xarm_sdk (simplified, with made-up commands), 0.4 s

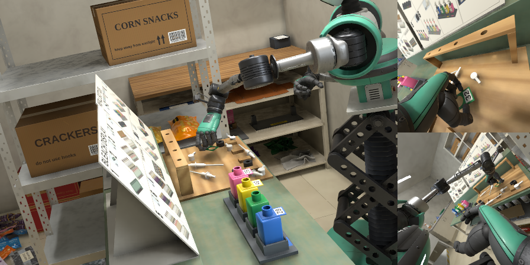R 198 -6 183, -59 80 -1, 80 59 -1, 51, tips 15 14 124, 24 80 126, 6 80 125, -10 40 66, -21 39 60. L 571 206 36, 0 1 -100, -29 -96 0, 20, tips 17 -22 107, 17 -70 108, 6 -44 65, -10 -41 58, -22 -41 53. Base. Camera -63 1716 707, 38 -86 -34, -93 -34 -17
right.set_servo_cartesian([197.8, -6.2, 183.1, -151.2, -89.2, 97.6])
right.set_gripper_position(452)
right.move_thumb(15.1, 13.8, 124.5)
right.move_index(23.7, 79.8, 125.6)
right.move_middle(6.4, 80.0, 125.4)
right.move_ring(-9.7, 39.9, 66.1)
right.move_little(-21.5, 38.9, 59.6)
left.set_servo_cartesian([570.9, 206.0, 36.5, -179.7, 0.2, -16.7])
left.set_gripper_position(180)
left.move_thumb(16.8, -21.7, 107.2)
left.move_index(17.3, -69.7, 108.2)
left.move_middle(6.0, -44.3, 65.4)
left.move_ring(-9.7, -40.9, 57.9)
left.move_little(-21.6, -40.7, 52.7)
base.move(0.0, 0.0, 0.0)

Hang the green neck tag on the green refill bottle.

right.set_servo_cartesian([197.3, -5.4, 183.3, -155.3, -89.1, 101.7])
right.set_gripper_position(451)
right.move_thumb(15.4, 13.4, 124.5)
right.move_index(23.7, 80.0, 125.6)
right.move_middle(5.9, 79.4, 125.4)
right.move_ring(-9.7, 40.0, 66.1)
right.move_little(-21.4, 39.2, 59.8)
left.set_servo_cartesian([518.7, 284.3, 74.1, -179.8, 0.7, -39.1])
left.set_gripper_position(43)
left.move_thumb(17.0, -25.4, 105.7)
left.move_index(17.9, -64.6, 106.5)
left.move_middle(6.0, -44.1, 64.5)
left.move_ring(-10.7, -41.8, 57.1)
left.move_little(-21.3, -40.6, 53.2)
